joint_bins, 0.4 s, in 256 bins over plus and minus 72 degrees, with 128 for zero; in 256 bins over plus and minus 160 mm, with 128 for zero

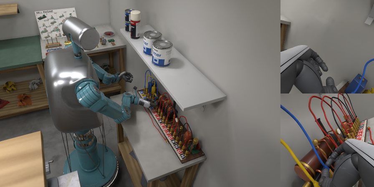R joints 41 -4 -79 60 138 94 5, 558 -36 60, 95 12 -28, 14 -99 4, 1, tips 17 35 106, 18 57 108, 6 45 62. L joints 25 48 -66 124 144 81 -14, 471 216 117, 82 -39 -42, -42 -91 0, 9, tips 18 -30 107, 17 -64 108, 6 -43 74. Torso joints 320. Base. Camera -24 -1056 1131, 31 70 -65, 92 -38 3

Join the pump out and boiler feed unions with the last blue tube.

126 132 128 137 126 132 126 15 128 126 128 127 130 128 128 128 130 127 129 125 125 119 125 129 23 128 128 128 128 128 127 128 128 128 128 128 128 128
